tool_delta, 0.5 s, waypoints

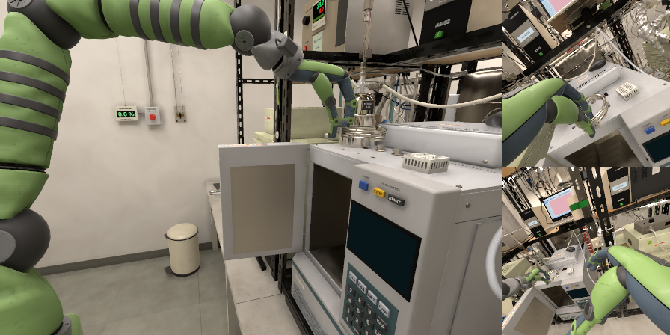R 22 -141 102, 3 63 77, 100 -4 0, 118, tips 15 -28 141, 23 110 144, 6 110 144. L 176 45 487, 34 94 9, -91 35 -22, 6, tips 14 -29 146, 23 -49 144, 5 -51 144. Camera 1363, 0 25 97, 100 1 0

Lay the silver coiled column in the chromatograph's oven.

R500499499500500500500 L444611504504504509494t504476498i497515493m500509496
